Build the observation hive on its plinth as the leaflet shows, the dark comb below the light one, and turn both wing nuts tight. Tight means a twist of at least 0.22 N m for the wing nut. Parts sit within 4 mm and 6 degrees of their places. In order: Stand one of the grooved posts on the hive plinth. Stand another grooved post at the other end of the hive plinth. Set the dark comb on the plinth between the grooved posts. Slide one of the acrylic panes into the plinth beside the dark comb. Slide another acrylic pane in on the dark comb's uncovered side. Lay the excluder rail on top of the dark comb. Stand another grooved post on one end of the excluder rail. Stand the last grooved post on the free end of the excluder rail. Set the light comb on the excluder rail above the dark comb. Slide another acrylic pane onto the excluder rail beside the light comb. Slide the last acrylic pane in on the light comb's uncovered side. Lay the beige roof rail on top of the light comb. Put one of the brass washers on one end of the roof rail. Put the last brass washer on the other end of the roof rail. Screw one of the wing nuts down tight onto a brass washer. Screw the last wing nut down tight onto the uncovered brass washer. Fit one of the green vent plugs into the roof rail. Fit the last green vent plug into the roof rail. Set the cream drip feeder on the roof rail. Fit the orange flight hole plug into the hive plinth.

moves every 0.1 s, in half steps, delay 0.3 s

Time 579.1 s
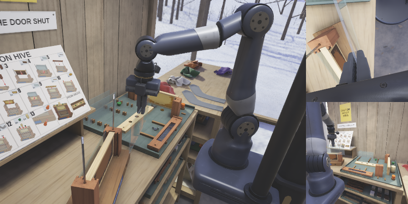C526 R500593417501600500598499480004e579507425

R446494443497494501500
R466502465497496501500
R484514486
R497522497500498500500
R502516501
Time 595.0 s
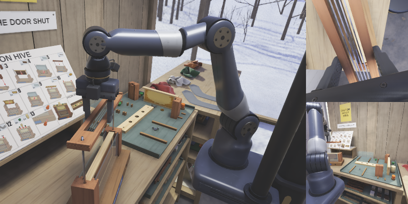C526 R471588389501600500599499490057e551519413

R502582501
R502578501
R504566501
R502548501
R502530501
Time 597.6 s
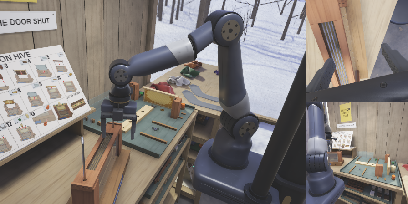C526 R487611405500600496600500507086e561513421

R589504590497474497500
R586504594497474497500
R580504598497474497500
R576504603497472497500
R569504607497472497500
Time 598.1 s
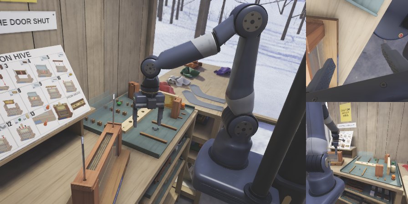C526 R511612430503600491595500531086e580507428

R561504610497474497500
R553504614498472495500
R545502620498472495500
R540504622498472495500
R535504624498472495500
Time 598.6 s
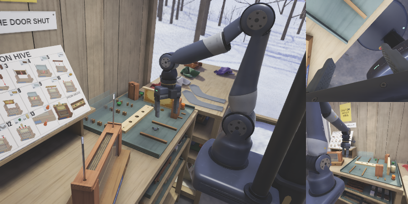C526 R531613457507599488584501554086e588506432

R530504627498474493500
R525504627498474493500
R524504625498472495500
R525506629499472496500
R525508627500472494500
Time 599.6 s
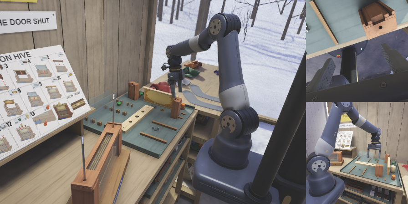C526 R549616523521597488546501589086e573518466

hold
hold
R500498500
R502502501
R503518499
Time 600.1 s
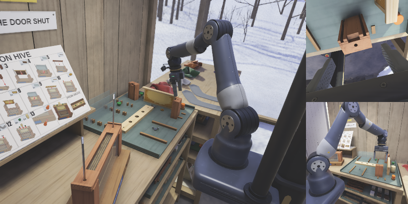C526 R551620535524596490537501593086e572523475

R505536498
R508556496
R510566495
R508554496
R505530498
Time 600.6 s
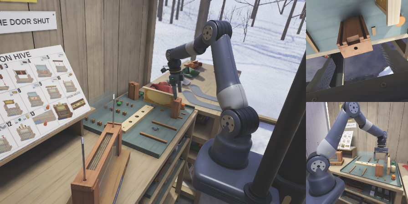C526 R551624535524597490537501593086e571524476

R503514497
hold
hold
R501498498500500500460
R501498498500500500460
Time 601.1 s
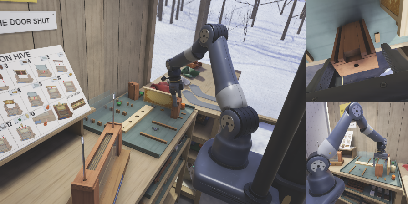C526 R553636535524596490537501593086e570528480

R500498500500500500460
R500498500500500500460
R501500498500500500460
R501500498500500500490
R501500498500500500490
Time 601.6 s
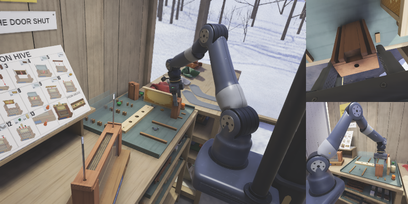C526 R553635535524596490537501593066e569528480

R501498498500500500490
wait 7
R501498498
R499498496
hold
hold
hold
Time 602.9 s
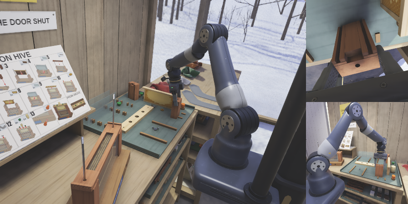C526 R553635534524596490537500593066e569528480

R502482501
R501468498
R498466493500502500500
R492468480500506500500
R481464457500510500500
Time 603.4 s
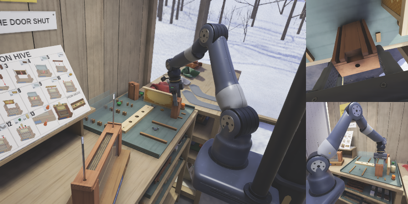C526 R553634534524596490537500593066e570527479

R471460433500514500500
R459454411500518500500
R451450398500522500500
R449450391500522500500
R451452392497522501500
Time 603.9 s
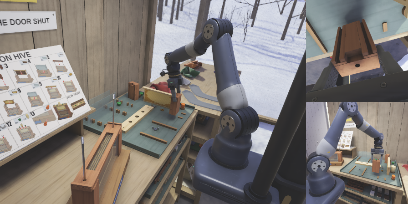C526 R549625525524596488543500590066e571521471

R451450392497522501500
R449450391499524502500
R448452393500524500500
R449452391498522499500
R448452393497522501500
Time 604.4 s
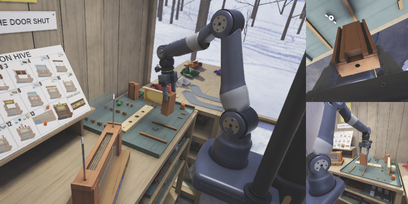C526 R535611496521596484561500579066e573512452

R448450393497522501500
R449450391497524501500
R449450391498524499500
R448450393500522500500
R448452395499522502500
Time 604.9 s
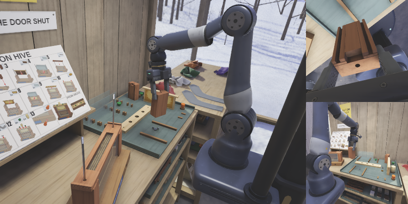C526 R521598467517597481576499564066e577508438

R448452393497522501500
R446450392497522501500
R446450392497524501500
R448452393497524501500
R447450390498522499500
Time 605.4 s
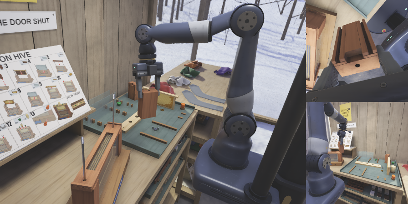C526 R507585437513597478588499547066e579507431

R446450392500522500500
R446452394499524502500
R448452393497524501500
R446450392497522501500
R448450395499522502500
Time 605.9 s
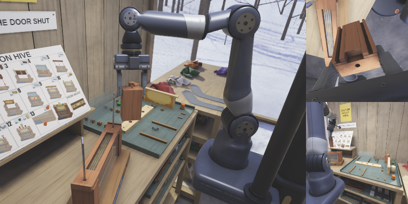C526 R492572408509597476596498527066e572509426

R450454396499522502500
R451456398498522499500
R455460406498520499500
R461468418497518501500
R473482444497512501500
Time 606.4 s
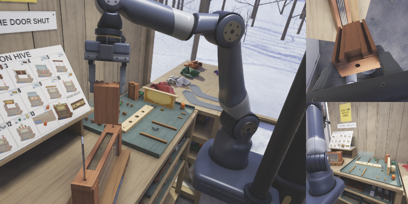C526 R477559378503597475600499505066e556515416

R484494467499508502500
R495510485500506500500
R501520496
R501514503
R503502503499500502500
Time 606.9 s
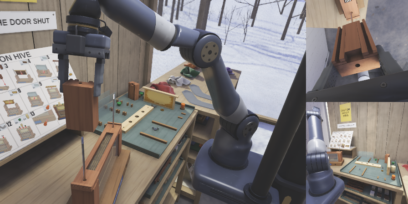C526 R468552359499597475600499491066e541528404

hold
hold
hold
hold
R503498503
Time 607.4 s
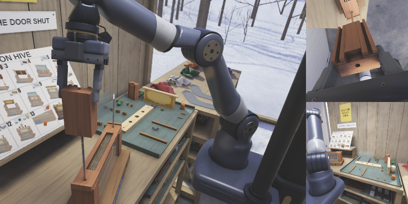C526 R467555358498597474599499489066e542527405

hold
R503498503
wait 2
R503504503
R505508504
R503510503
R504508501
R502508501
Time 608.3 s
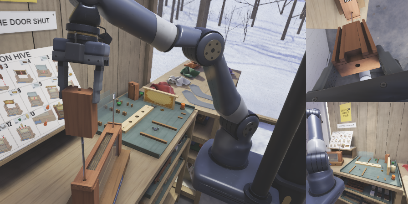C526 R468557359498597474599499489066e543526405

R502506501
R503508503
R503508503
hold
hold
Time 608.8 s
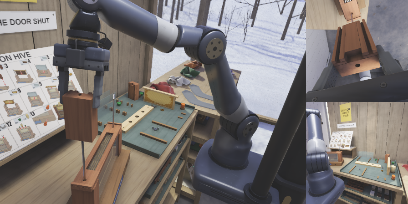C526 R468559359498597474599499489066e544525405

hold
R504514501
R502532501
R502546501
R502556501
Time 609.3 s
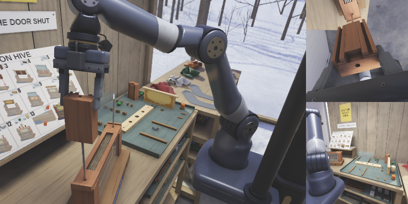C526 R468561359498597474599499489066e545525406

R502568501
R504576501
R503578503
R503576503
R501558503
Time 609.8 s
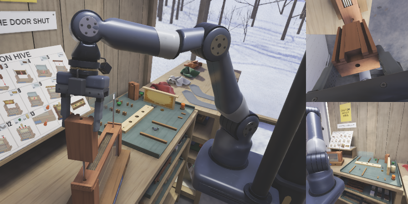C526 R468577359499597474599499489066e547523406

R502538501
R503524499
R503514497
R503508499
R503504499
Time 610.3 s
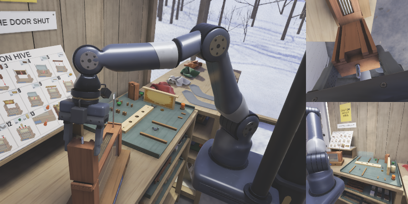C526 R468594359499597474599499489066e546523406

hold
R501502498500500500516
hold
R503502499
hold
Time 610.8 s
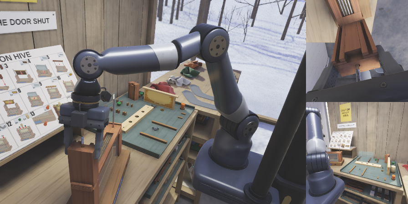C526 R468595358498597474599499489066e546524406

hold
hold
R502480505
R502460507
R503448510
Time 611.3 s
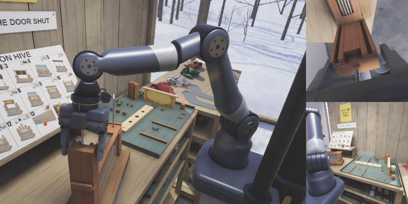C526 R468596358499597474599499489082e546524406

R504448512
R504462520503498499500
R503480533504494499500
R506496561506490500500
R511504589509488499478
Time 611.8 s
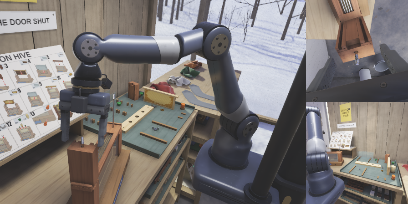C526 R468585360498597475599499490082e547522407

R514512613511486500500
R514516624513486500500
R515516628513484500500
R515518628513484500500
R514518630515484501500
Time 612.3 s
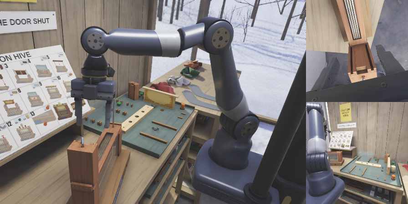C526 R470586382501598482600499500064e550519414

R513518627515484501500
R513518627514484503500
R513518627514484503500
R514518630514484503500
R513518627514484503500
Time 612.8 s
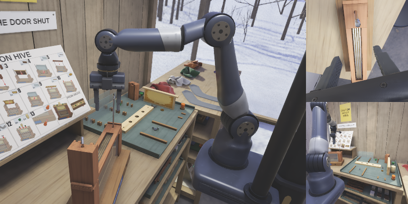C526 R473591417502600494599499515060e555516424

R513518627513486505500
R510518629513486505500
R510516629513484505500
R510518629513484505500
R511518627513484505500
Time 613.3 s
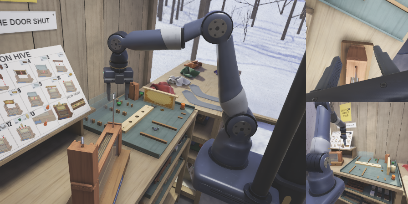C526 R476597452499600505596499530060e557515433

R511518627513484505500
R509518626513484507500
R509518626512484508500
R509516626511484506500
R510516624511484506500
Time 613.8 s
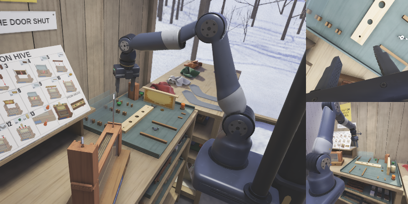C526 R479602487493598516590499544060e557516444

R509518626512486508500
R508516623512486508500
R507518625512484508500
R507518625511484510500
R509516626511484510500
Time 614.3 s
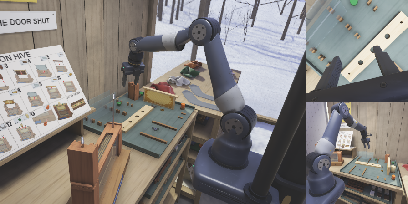C526 R481607522484596523582500557060e555522458

R509516626511484510500
R506518623509484510500
R507520621509484510500
R507522615509486510500
R504524603509488510500
